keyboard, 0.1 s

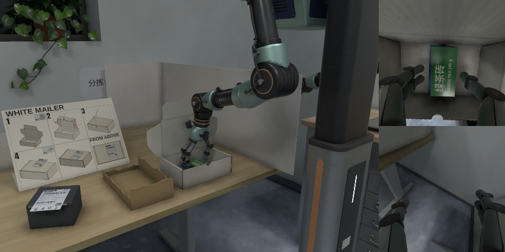R 424 338 1570, -52 59 61, 47 -41 79, 126, tips 0 -73 146, 12 73 147, -12 73 147. L 24 431 1075, -11 98 16, 81 0 58, 69, tips 0 44 145, 12 -42 147, -12 -43 147. Base. Camera 495, 0 27 96, 100 1 0

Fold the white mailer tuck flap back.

R> a13 r9 s1 k1 q2 l1 x4 thumb 0 2 -1 index 0 -3 -1 middle 0 -3 -1 L> d1 r17 s4 i3 j2 x1
